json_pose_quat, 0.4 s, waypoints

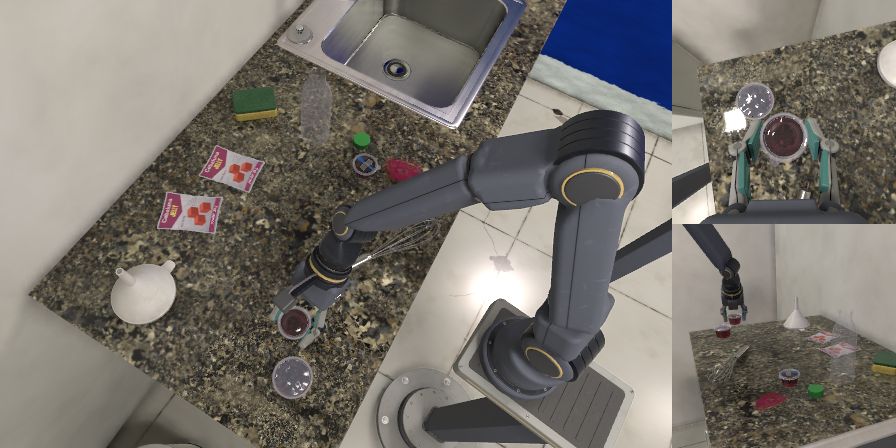R 437 192 94, 4 57 -82, 100 -7 0, 54. Camera 318 311 821, 22 -38 -90, -79 -61 7
{"arm": {"position": [0.437, 0.192, 0.094], "rotation": [0.204, -0.698, -0.650, -0.218], "gripper": 0.054}}

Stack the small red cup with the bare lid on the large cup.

{"arm": {"position": [0.431, 0.200, 0.095], "rotation": [0.208, -0.686, -0.662, -0.218], "gripper": 0.052}}
